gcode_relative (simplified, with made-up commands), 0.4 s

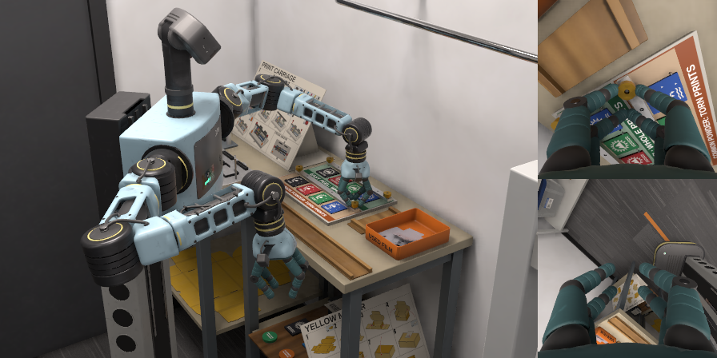R 364 -298 191, 17 0 -98, -98 0 -17, 30, tips 19 -23 131, 19 23 131, -19 23 131, -19 -23 131. L 418 418 29, 0 0 -100, -97 -24 0, 17, tips 18 16 130, 19 -17 131, -19 -6 126, -19 6 127. Base. Camera 636 -1456 1018, -22 87 -44, 97 24 -2

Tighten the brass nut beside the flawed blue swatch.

T1 G91 G1 X0.0 Y0.0 Z0.0 A0.0 B0.0 C0.0 S30.4
T2 G91 G1 X2.8 Y0.4 Z-0.1 A0.0 B0.1 C-7.8 S2.3
T2 M100 (thumb) -0.2 1.7 0.6
T2 M100 (middle) 0.0 -2.3 1.4
T2 M100 (ring) 0.0 1.5 0.7
